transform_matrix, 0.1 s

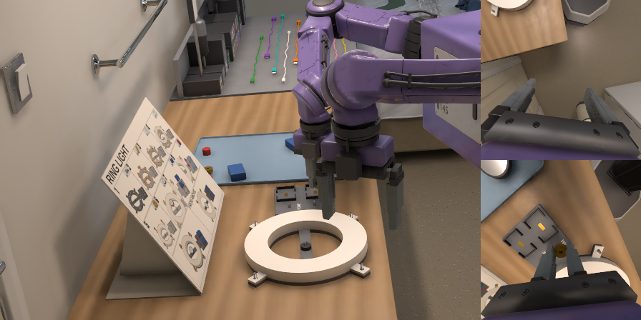R 355 -209 66, 0 -1 -100, -72 70 0, 23. L 472 328 281, 0 0 -100, -72 69 0, 94. Base. Camera 855 1316 868, -19 -89 -41, -96 26 -12
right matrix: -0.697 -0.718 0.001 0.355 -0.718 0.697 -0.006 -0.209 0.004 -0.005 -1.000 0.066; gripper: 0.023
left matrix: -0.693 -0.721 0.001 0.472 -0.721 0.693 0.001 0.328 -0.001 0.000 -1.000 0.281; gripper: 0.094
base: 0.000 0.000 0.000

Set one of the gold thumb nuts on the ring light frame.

right matrix: -0.694 -0.720 0.002 0.340 -0.720 0.694 0.002 -0.144 -0.003 0.000 -1.000 0.065; gripper: 0.017
left matrix: -0.693 -0.721 0.000 0.472 -0.721 0.693 -0.001 0.328 0.000 -0.001 -1.000 0.281
